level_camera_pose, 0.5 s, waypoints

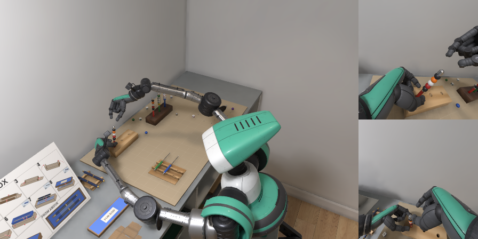R -309 882 1238, -31 81 -50, -85 0 52, 10, tips 15 29 124, 15 65 125, 6 43 74, -10 40 66, -22 39 59. L -328 1010 1203, 45 49 74, 86 0 -52, 11, tips 15 -28 124, 15 -65 125, 6 -43 74, -9 -40 66, -22 -39 60. Base. Camera 1092, 0 58 81, 100 -1 0
R423721560469581450415500552010t500500500i500500500m500500500r500500500l500500500 L418752551545549574586500448011t500500500i500500500m500500500r500500500l500500500 B500500500

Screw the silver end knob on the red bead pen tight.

Ri500499499 L419753552545550574586500448007t500495500i500505500m500500499
